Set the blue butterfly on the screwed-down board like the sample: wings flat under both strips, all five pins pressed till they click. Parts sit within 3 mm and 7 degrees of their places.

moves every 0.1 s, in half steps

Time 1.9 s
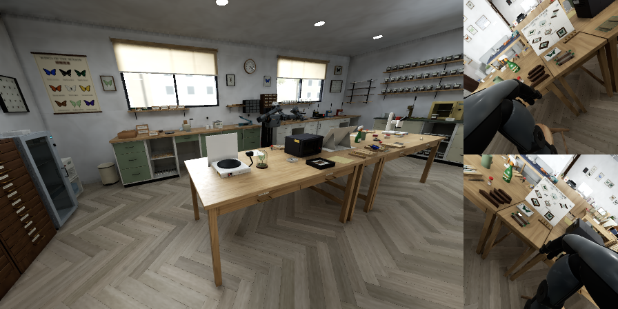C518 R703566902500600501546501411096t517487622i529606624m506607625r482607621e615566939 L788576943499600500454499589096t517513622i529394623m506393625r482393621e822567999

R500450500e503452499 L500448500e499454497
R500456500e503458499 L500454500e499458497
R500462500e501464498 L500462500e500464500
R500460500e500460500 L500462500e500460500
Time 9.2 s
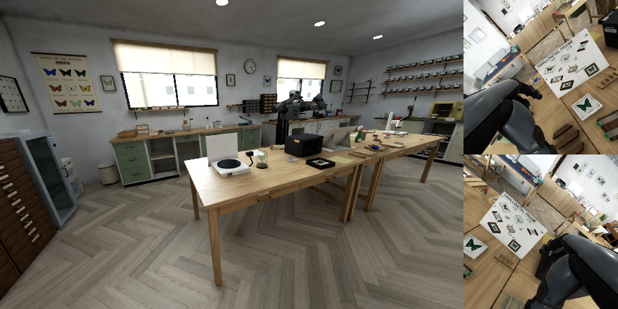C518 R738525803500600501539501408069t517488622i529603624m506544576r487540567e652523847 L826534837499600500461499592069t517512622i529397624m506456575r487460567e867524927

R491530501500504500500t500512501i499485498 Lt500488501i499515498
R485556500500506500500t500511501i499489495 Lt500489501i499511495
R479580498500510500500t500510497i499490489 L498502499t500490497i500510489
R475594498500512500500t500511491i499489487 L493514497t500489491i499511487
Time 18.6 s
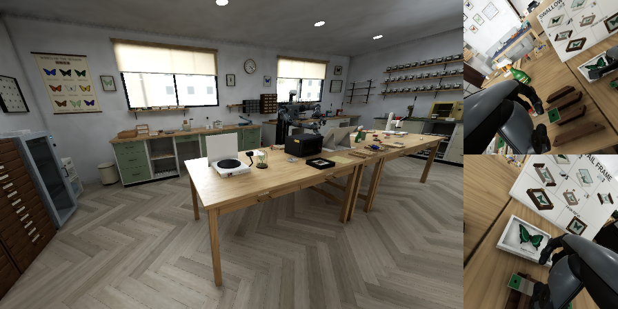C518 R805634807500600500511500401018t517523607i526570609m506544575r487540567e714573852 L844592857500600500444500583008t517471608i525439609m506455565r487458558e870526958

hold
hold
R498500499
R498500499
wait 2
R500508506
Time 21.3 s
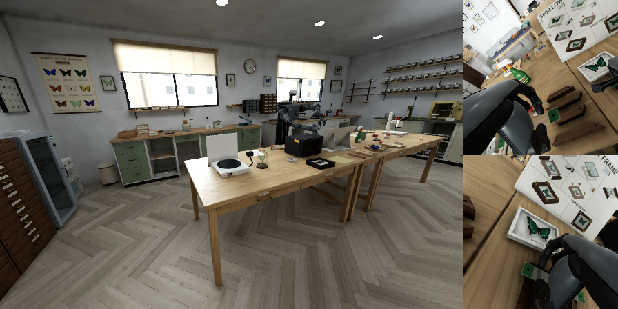C518 R805641811500600500510500401009t517528607i525562608m506544575r487540567e715576855 L844592857500600500444500583008t517471608i525439609m506455565r487458558e870526958

Rt500503501i500496501
Rt500503501i500496501
Rt501500500i500499500
Rt501502499i500497498m500500497r500500498
Rr500500497
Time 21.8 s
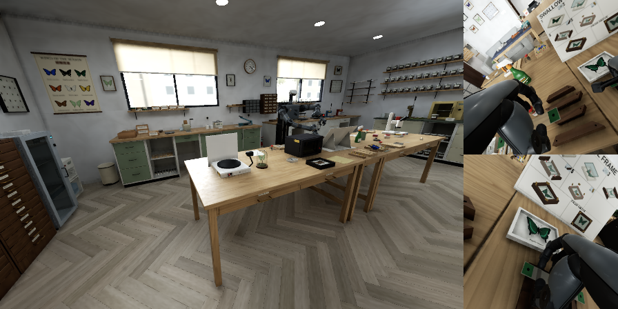C518 R805641811500600500510500401007t517529607i525561608m506544573r487540566e715576855 L844592857500600500444500583008t517471608i525439609m506455565r487458558e870526958

Rt501504499i500496498m500500497r500500497
Rm500500497r500500497
hold
Rm500500497r500500497
hold
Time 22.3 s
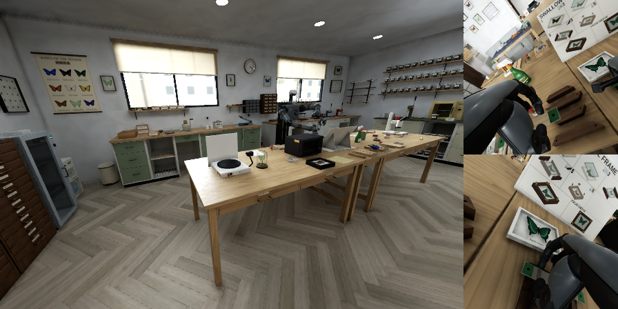C518 R805641811500600500510500401007t517529607i525561608m506544569r487540561e715576855 L844592857500600500444500583008t517471608i525439609m506455565r487458558e869526958

Rt500503500m500500497r500501497 Li500503499
R498502499t500502500i500496499 Lm500501501
R498496499i500497499r500501499 Lt501497498r500500501
R498488499m500500501r500500501 Lt500497499i500503499m500501502
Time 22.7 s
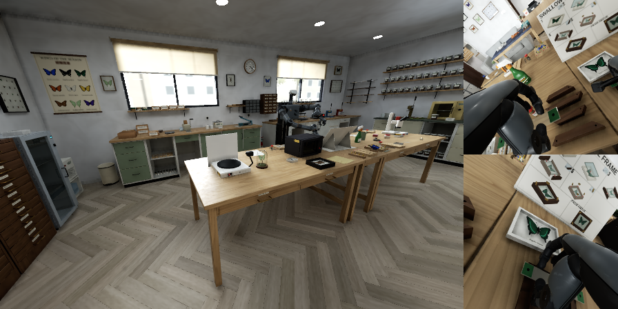C518 R805641811500600500510500401007t517529608i525561609m506544566r487541559e715576855 L844592857500600500444500583007t517471607i525439609m506456566r487458559e869526958

R497480501t500502499 Lt500498499m500500502r500501502
R499466502i500498499m500500502r500500502 Lm500500502
R498452499e490486483 Lm500500502r500501502
R489430500t501501499m500500502e480482476
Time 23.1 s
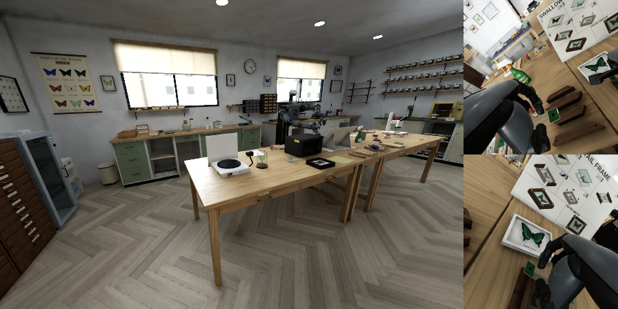C518 R805632811500600500510500401007t517529608i525561609m506544568r487541561e713574853 L844592857500600500444500583007t517471607i525439610m506456568r487459561e869526958

R474416504500498500500r500500501e463482476 Li500502499
R449420509 Lm500500501r500500501
R424432511500496500500 L497500501
R411442510501496503500 L486500496
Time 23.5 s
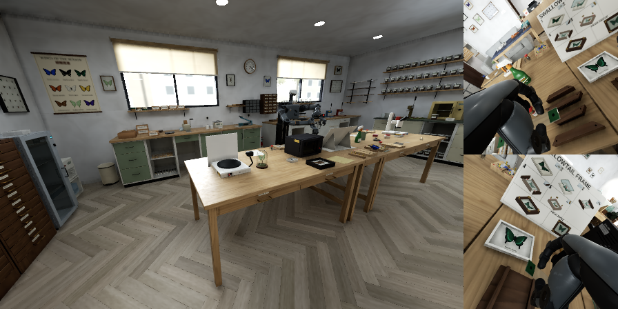C518 R793616813501600500512500401007t517529607i525561609m506544570r487541562e701572849 L844592857500600500444500583007t517471607i525439610m506456569r487459562e869526958

R408446511501496503500r500500501 L476500490
R408448511501494503500e408486496 L461500484m500500501
R408448513m500500501e407480500 L452500480
R408448513500496500500e408476507 L447498478
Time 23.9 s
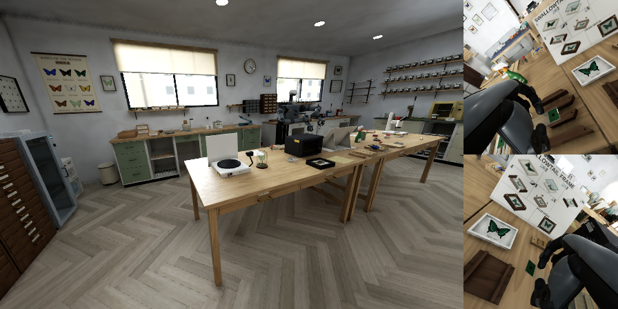C518 R773605815500600500516500401007t517529607i525561609m506544570r487541562e681569848 L835592853500600500444500583007t517471607i525439610m506456570r487459562e870532952

R406448512500496500500 L447498478
R408450511502494501500 L447500478e495532446
R417454511 L448500478e492528447
R438464509501498503500 L458500482e491524455
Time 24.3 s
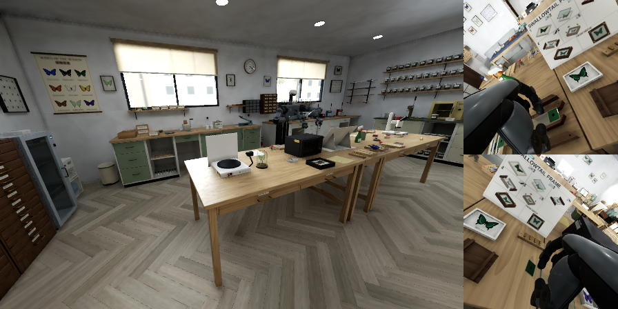C518 R755594817501600500519500402007t517529607i525561609m506544570r487541562e662564852 L824592848500600500444500583007t517471607i525439610m506456570r487459562e869539940

R458476506501498503500 L469500487
R481490503 L485500494
L496500498
hold
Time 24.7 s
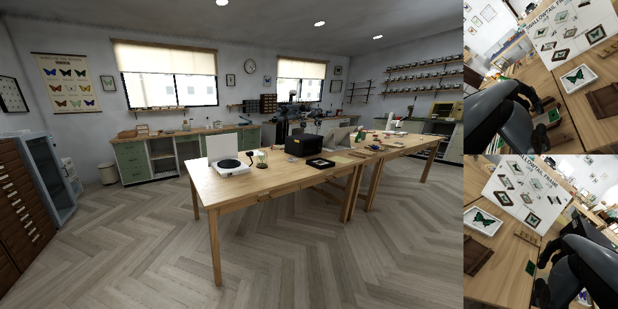C518 R751592818500600500520500402007t517529607i525561609m506544570r487541562e657561854 L821592847500600500444500583007t517471607i525439610m506456570r487459562e868542936

hold
hold
hold
E493499
E473497
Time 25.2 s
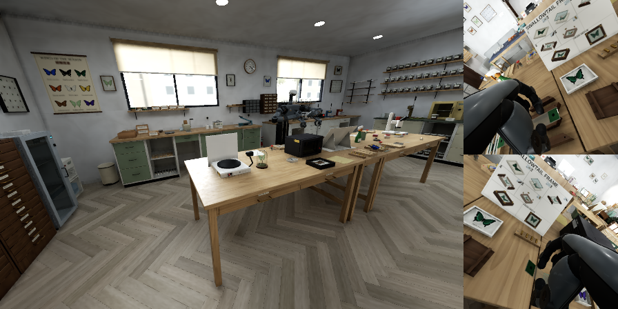C518 R751592818500600500519501402007t517529607i525561609m506544570r487541562e657561853 L821592847500600500444500583007t517471607i525439610m506456570r487459562e868542936

E442493
E409490
E380487
E359485
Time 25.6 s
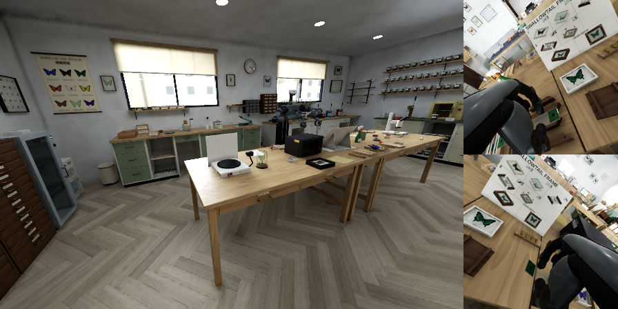C518 R751592818500600500519501402007t517529607i525561609m506544570r487541562e657561853 L821592847500600500444500583007t517471607i525439610m506456570r487459562e868542936

E349484
E350484
E363485
E386488
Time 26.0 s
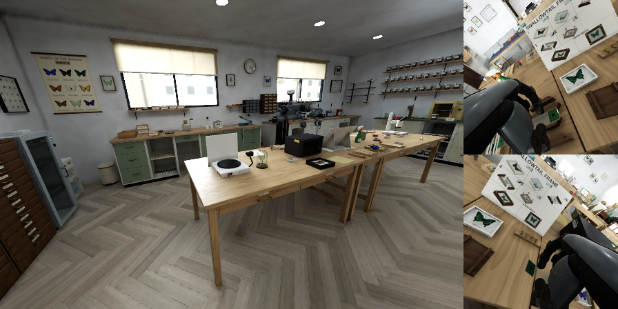C518 R751592818500600500519501402007t517529607i525561609m506544570r487541562e657561853 L821592847500600500444500583007t517471607i525439610m506456570r487459562e868542936

E418491
Lt501499500i500503498
hold
hold
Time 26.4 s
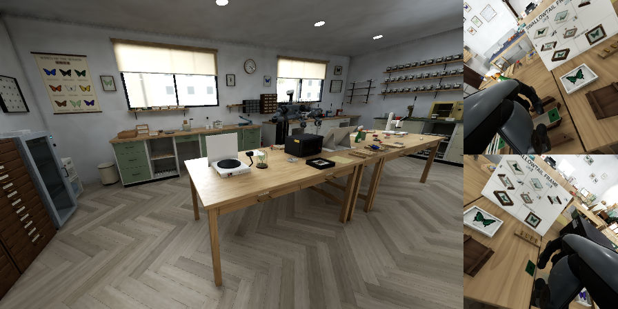C518 R751592818500600500519501402007t517529607i525561609m506544570r487541562e657561853 L821592847500600500444500583007t518471608i525439609m506456570r487459562e868542936

hold
hold
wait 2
E503500
E519502
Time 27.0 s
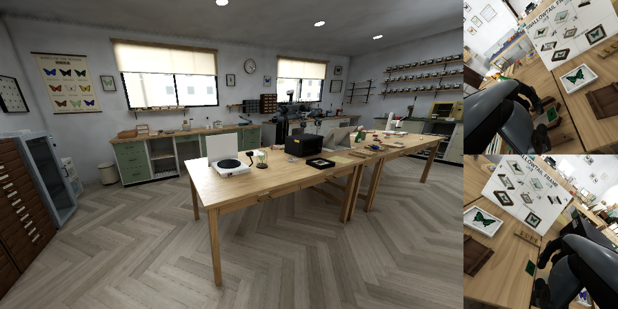C518 R751592818500600500519501402007t517529607i525561609m506544570r487541562e657561853 L821592847500600500444500583007t518472608i525439609m506456570r487459562e868542936

E547505
E581509
E612512
E636515
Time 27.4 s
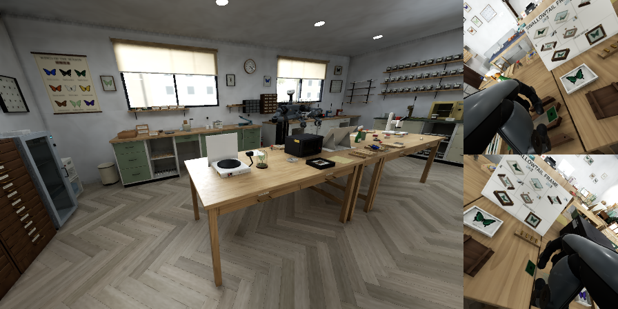C518 R751592818500600500519501402007t517529607i525561609m506544570r487541562e657561853 L821592847500600500444500583007t518472608i525439609m506456570r487459562e868542936

E649516
E651516
E642515
E622513
